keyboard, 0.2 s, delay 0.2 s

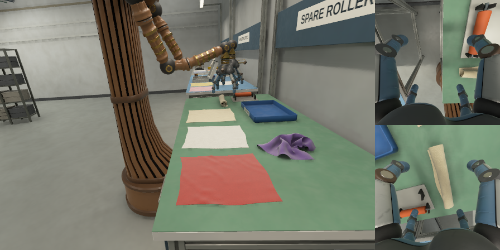R 264 263 1432, 1 100 0, -43 1 90, 182, tips 0 -99 179, 103 0 179, 0 103 179, -103 0 179. L 360 243 1674, 0 100 0, 65 0 -76, 186, tips 0 103 179, 103 0 179, 0 -103 179, -103 0 179. Base. Camera 1186, -2 34 94, 100 7 0

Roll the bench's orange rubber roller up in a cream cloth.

R> a6 f1 w1 q1 x23 thumb 0 2 0 index -7 0 0 middle 0 -7 0 ring 7 0 0 L> d1 r1 s1 x28 thumb 0 -3 0 index -7 0 0 middle 0 7 0 ring 7 0 0
